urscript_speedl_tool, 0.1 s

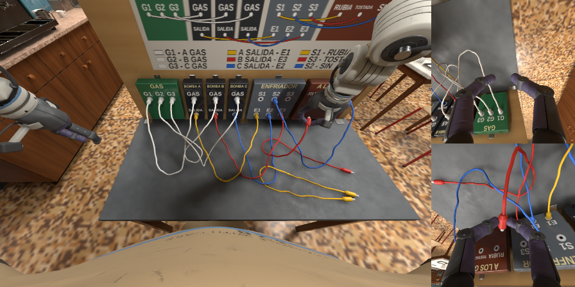R 327 363 357, 14 95 29, -91 0 42, 10, tips 0 -14 146, 0 13 146. L -362 325 247, 4 98 21, -99 0 17, 27, tips 0 22 146, 0 -22 146. Base. Head 0 54. Camera 566, 0 81 58, 100 0 0

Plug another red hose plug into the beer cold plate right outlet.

speedl(in_tool([-0.176, 0.081, 0.083, -0.29, 0.01, -0.76]), a=5) # right
rq_move(255) # right
set_thumb([0.000, 0.031, -0.020]) # right
set_index([0.000, -0.041, -0.031]) # right
speedl(in_tool([0.000, 0.000, 0.000, 0.00, 0.00, 0.00]), a=5) # left
rq_move(200) # left
set_thumb([0.000, 0.000, 0.000]) # left
set_index([0.000, 0.000, 0.000]) # left
set_base([0.000, 0.000, 0.00])
set_head([0.00, 0.00])
